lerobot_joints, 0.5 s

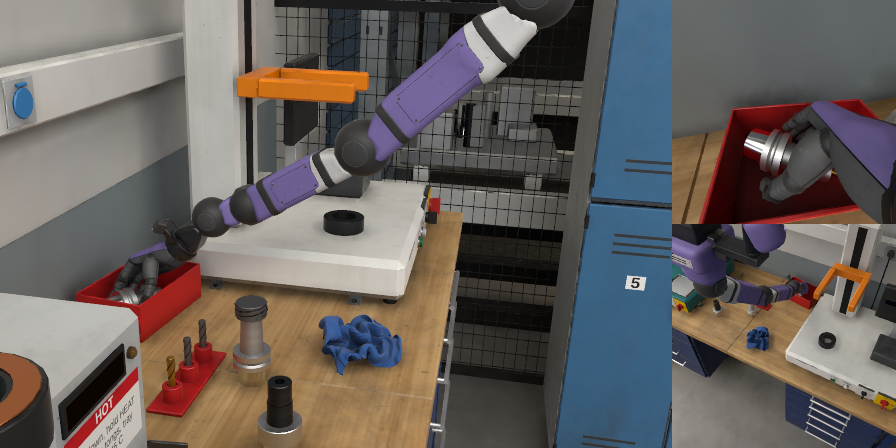R joints -84 39 29 -12 -22 47, -14 701 41, -53 25 -81, 52 85 -8, 78, tips 16 1 122, 21 94 122, 4 94 123, -12 92 120, -28 92 103. Torso joints 472. Base. Camera -1194 22 662, 92 21 -33, 23 -97 2
{"j1.pos": -83.8, "j2.pos": 38.5, "j3.pos": 29.0, "j4.pos": -11.5, "j5.pos": -22.1, "j6.pos": 47.2, "grip.pos": 83, "thumb_x.pos": 15.6, "thumb_y.pos": 1.2, "thumb_z.pos": 121.8, "index_x.pos": 20.8, "index_y.pos": 93.8, "index_z.pos": 121.8, "middle_x.pos": 4.1, "middle_y.pos": 93.6, "middle_z.pos": 123.0, "ring_x.pos": -12.3, "ring_y.pos": 91.6, "ring_z.pos": 119.8, "little_x.pos": -27.9, "little_y.pos": 92.4, "little_z.pos": 103.0, "t1.pos": 472.1, "forward.pos": 0.0, "left.pos": 0.0, "turn_left.pos": 0.0}

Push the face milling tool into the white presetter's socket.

{"j1.pos": -83.3, "j2.pos": 31.0, "j3.pos": 52.9, "j4.pos": -14.3, "j5.pos": -37.9, "j6.pos": 51.3, "grip.pos": 79, "thumb_x.pos": 15.5, "thumb_y.pos": 2.5, "thumb_z.pos": 121.6, "index_x.pos": 20.8, "index_y.pos": 92.2, "index_z.pos": 122.3, "middle_x.pos": 4.0, "middle_y.pos": 92.0, "middle_z.pos": 122.9, "ring_x.pos": -12.2, "ring_y.pos": 92.0, "ring_z.pos": 119.7, "little_x.pos": -27.9, "little_y.pos": 93.0, "little_z.pos": 103.0, "t1.pos": 472.0, "forward.pos": 0.0, "left.pos": 0.0, "turn_left.pos": 0.0}
